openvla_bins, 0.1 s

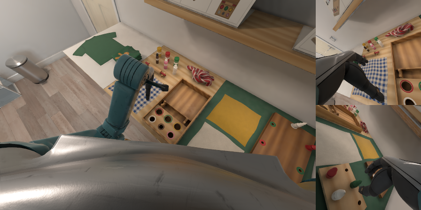R 460 363 404, 7 43 90, 22 -89 40, 44, tips 15 17 124, 24 76 126, 7 76 125. L -38 -84 483, 0 45 89, -10 89 -45, 96, tips 15 12 123, 21 -106 124, 4 -106 125. Base. Camera 630, 0 -45 -89

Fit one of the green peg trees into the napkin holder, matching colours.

128 133 137 128 128 128 92 128 130 128 128 126 128 128 126 128 128 128 128 128 128 128 255 128 128 128 128 128 128 128 128 128 128 128 128
